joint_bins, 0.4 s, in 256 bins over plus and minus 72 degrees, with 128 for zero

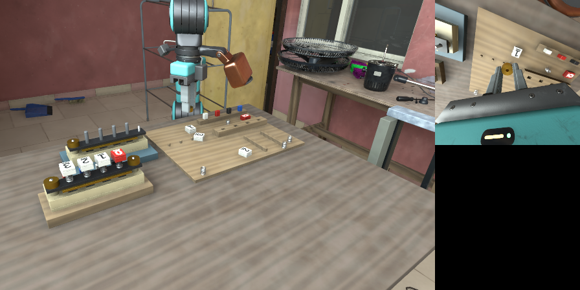R joints 45 -2 108 0 73 -63, 463 -405 99, 0 0 -100, -31 95 0, 23. Camera 1017 -971 402, -55 69 -47, 77 64 5

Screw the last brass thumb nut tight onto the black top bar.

136 134 118 128 133 47 47
